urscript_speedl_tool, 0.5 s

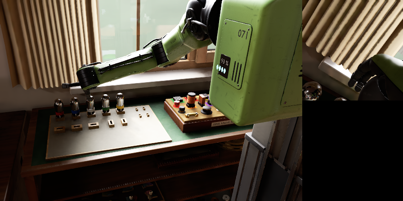R -250 442 1000, -7 90 42, -17 -43 89, 48, tips 15 15 124, 24 78 125, 6 78 125, -10 40 66. Base. Camera 569, 1 43 91, 100 -3 0

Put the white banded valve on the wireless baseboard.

speedl(in_tool([-0.001, -0.007, 0.066, 0.10, 0.04, -0.01]), a=5)
rq_move(155)
set_thumb([0.000, 0.014, 0.000])
set_index([0.000, -0.015, 0.000])
set_middle([0.000, -0.015, 0.000])
set_ring([0.000, 0.000, 0.000])
set_base([0.000, 0.000, 0.000])
